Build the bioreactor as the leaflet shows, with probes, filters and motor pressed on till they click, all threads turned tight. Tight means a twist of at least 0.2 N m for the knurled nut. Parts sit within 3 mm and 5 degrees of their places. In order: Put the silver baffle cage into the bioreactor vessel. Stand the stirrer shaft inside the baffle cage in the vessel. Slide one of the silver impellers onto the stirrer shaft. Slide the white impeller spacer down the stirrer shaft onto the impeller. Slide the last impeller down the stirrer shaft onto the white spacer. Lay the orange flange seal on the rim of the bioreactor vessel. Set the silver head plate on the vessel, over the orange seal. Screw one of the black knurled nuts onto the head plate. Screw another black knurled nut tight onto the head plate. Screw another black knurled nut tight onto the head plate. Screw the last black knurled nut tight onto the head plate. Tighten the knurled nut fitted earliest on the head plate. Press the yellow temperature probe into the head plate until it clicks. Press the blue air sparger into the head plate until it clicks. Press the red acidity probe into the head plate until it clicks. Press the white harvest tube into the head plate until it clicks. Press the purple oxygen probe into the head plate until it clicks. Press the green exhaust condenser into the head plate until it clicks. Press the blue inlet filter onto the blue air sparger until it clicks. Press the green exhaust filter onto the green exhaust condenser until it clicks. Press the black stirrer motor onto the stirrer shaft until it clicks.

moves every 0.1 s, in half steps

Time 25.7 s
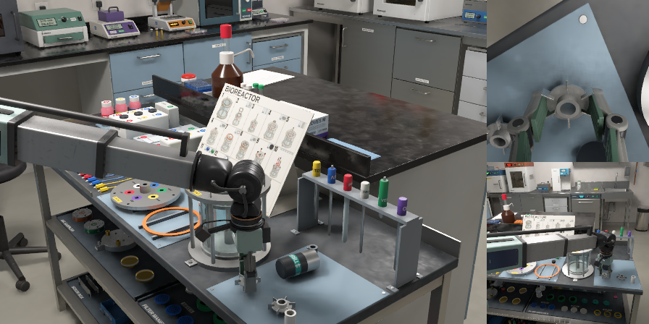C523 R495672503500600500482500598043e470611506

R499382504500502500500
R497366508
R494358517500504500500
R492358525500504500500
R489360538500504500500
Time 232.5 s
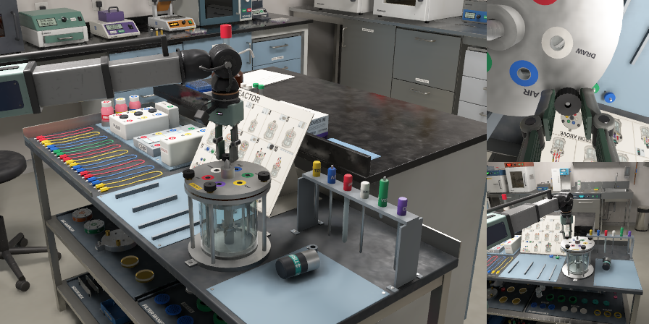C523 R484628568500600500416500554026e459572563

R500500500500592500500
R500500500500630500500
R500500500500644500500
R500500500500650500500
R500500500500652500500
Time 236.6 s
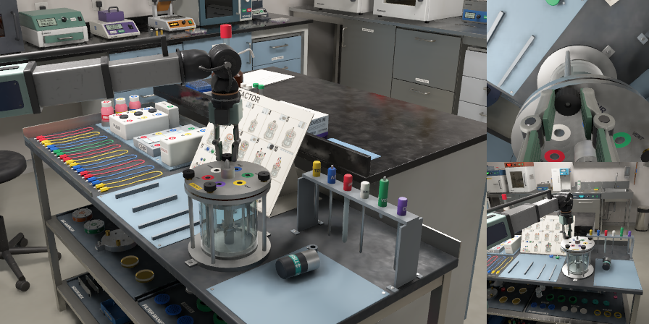C523 R483628568500600500598500479026e459573563

R500500500500458500510
R500500500500414500500
R500500500500378500500
R500500500500364500500
R500500500500362500500
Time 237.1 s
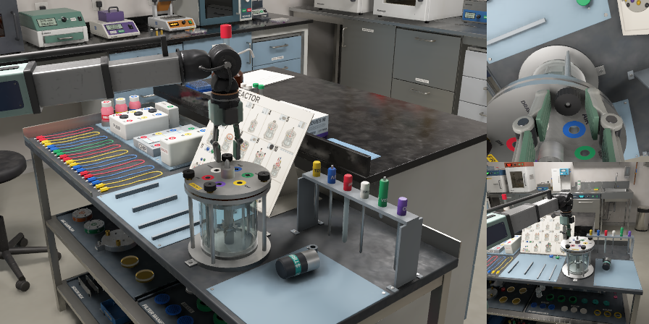C523 R483628568500600500591500541036e459573563

R500500500500360500500
R500500500500360500500
R500500500500360500500
R500500500500360500500
R500500500500374500464
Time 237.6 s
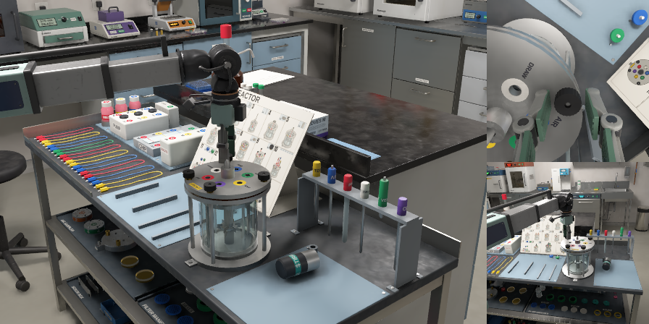C523 R483628568500600500519500598036e459573563

R500500500500448500500
R500500500500534500500
R500500500500602500500
R500500500500636500500
R500500500500646500500
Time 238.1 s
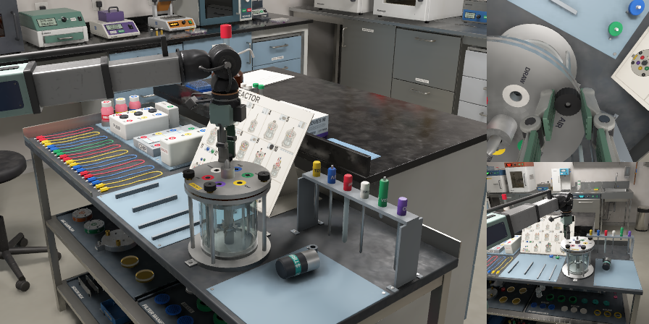C523 R483628568500600500541500591026e459573563

R500500500500648500500
R500500500500650500500
R500500500500458500500
hold
hold
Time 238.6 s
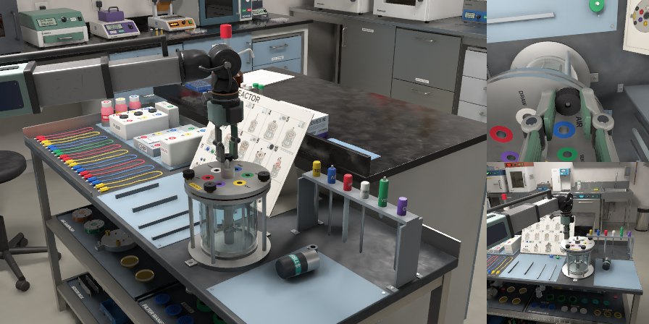C523 R483628568500600500577500564024e459573563

hold
hold
R500500500500504500500
R500500500500526500500
R500500500500530500500
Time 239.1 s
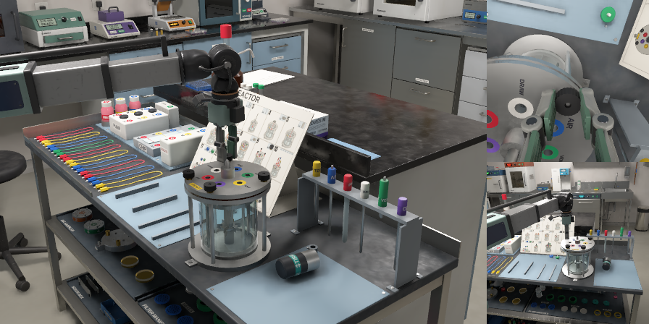C523 R483628568500600500568500574024e459573563

hold
hold
hold
hold
R500500500500522500500
R500500500500538500500
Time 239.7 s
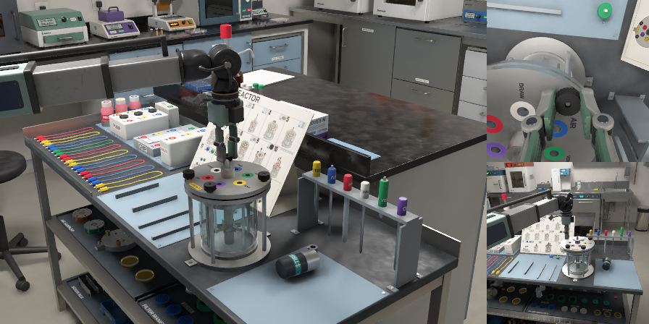C523 R483628568500600500573500568024e459573563

R500500500500538500500
hold
hold
hold
hold
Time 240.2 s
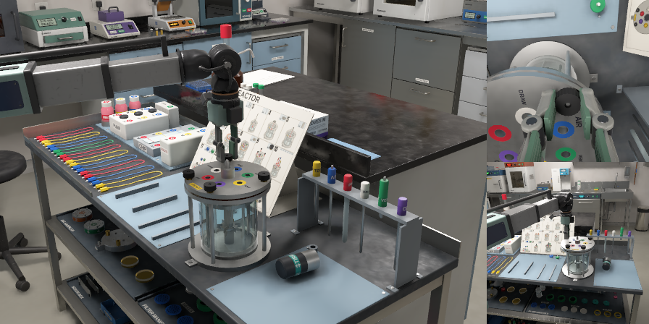C523 R483628568500600500583500556024e459573563

R500500500500502500516
hold
hold
R500500500500502500500
hold
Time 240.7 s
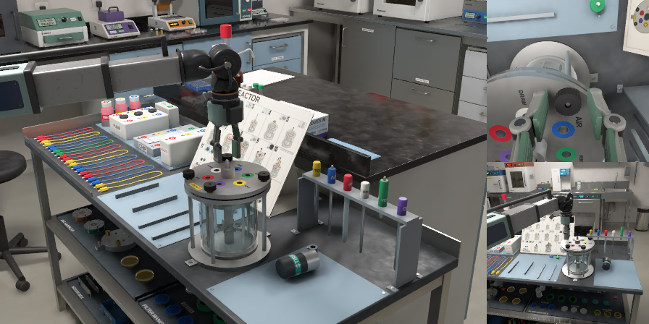C523 R483628568500600500583500555040e459573563

hold
R500484500
R502466500
R512440498500494500500
R528422498500488500500
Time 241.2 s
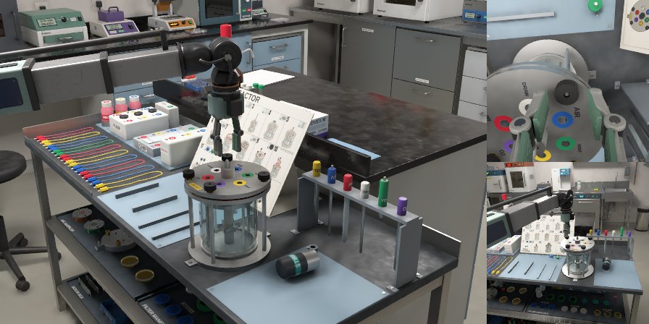C523 R484622568500600500583500556040e459569563

R560420497500480500500
R592426495500472500500
R618446495500468500500
R634464492500464500492
R641484494500464500500
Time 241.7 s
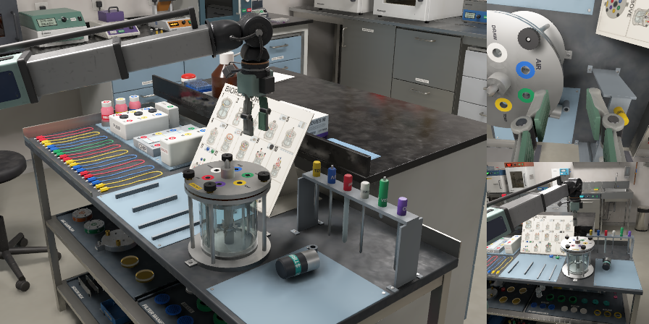C523 R504610567500600500570500571033e477557563

R643502493500464500500
R641520494500464500500
R634536492500464500500
R618550493500466500500
R598558494500472500500
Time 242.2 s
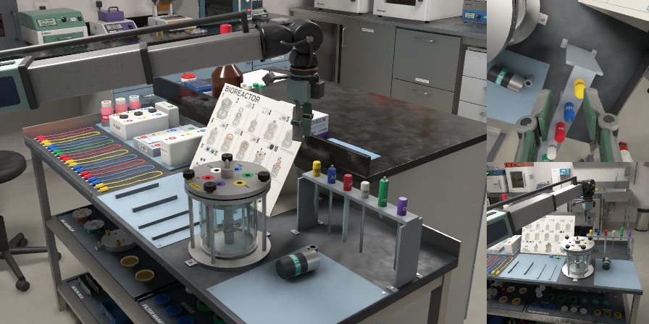C523 R531615566499600500550500586032e504560562

R568556496500480498500
R542546498
R520530499
R508516501
R504506499500500500500
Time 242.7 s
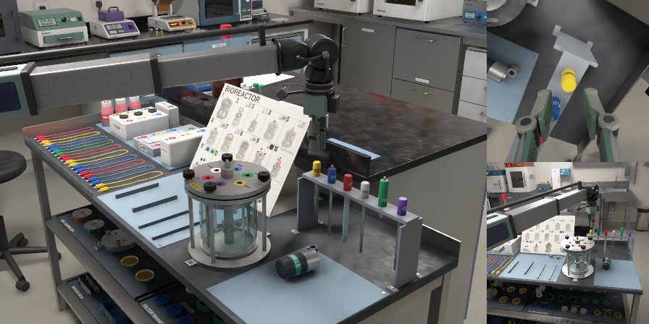C523 R538623565500600500545500590032e513567562

hold
R500500500
hold
R498508500
R500522502
R500544502
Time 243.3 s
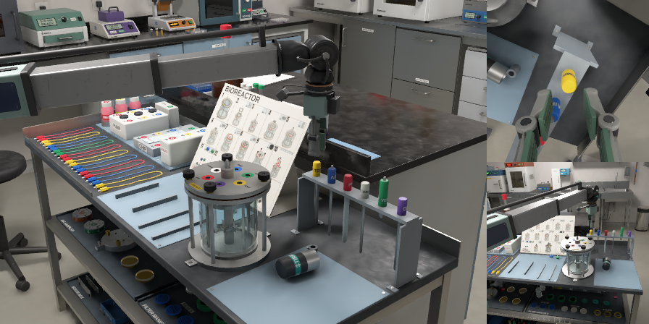C523 R538624565500600500545500589032e513569562

R502560502
R500568502
R500562500
R500546500
hold
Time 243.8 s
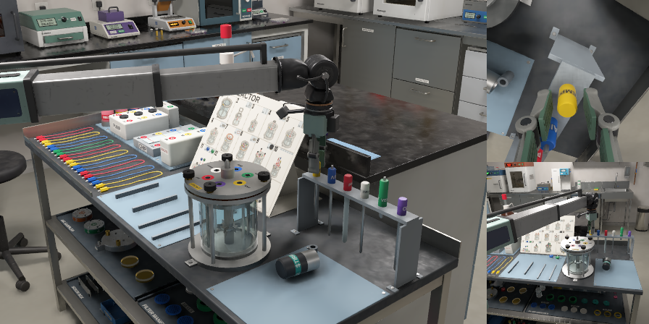C523 R538634566500600500545500589032e513579562

hold
hold
R500500500500500500468
hold
hold
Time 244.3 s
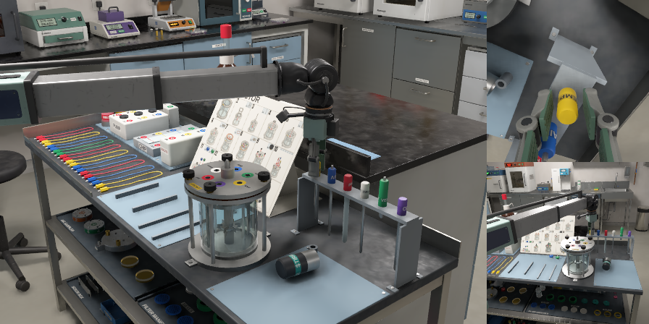C523 R538637566500600500545500589025e513580562

hold
hold
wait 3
R500486500
R500468500
R500440500
